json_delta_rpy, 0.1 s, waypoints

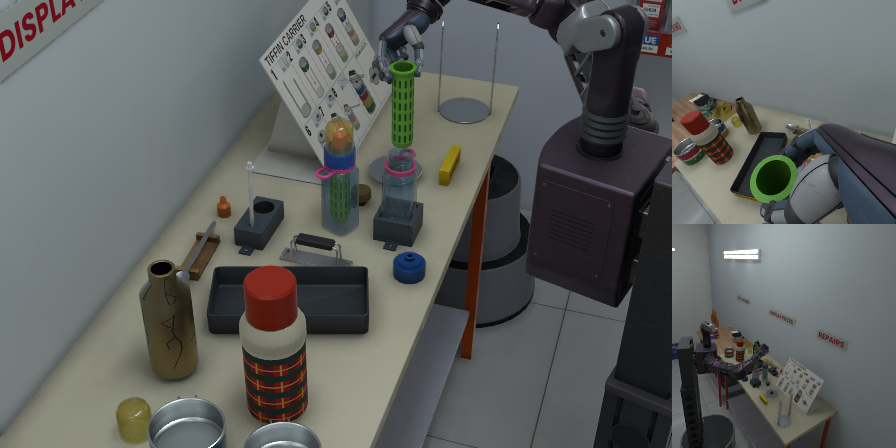R 444 -110 1187, -54 58 -61, 82 54 -21, 33, tips 12 17 104, 20 61 105, 5 64 105, -8 36 47, -18 35 43. Base. Camera -338 1240 2030, 45 -66 -60, -83 -56 -1

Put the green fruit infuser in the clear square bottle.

{"arm": {"position": {"x": 0.4, "y": 0.0, "z": -15.6}, "grip": 0.22, "thumb": {"thumb_x": 1.7, "thumb_y": 13.6, "thumb_z": -2.2}, "index": {"index_x": -1.1, "index_y": -8.9, "index_z": -1.9}, "middle": {"middle_x": -0.1, "middle_y": -4.7, "middle_z": -0.9}, "ring": {"ring_x": -0.1, "ring_y": 0.2, "ring_z": -0.1}, "little": {"little_x": 0.7, "little_y": -1.0, "little_z": 0.9}}, "base": {"forward": -0.2, "left": 0.0, "turn_left": 0.0}}
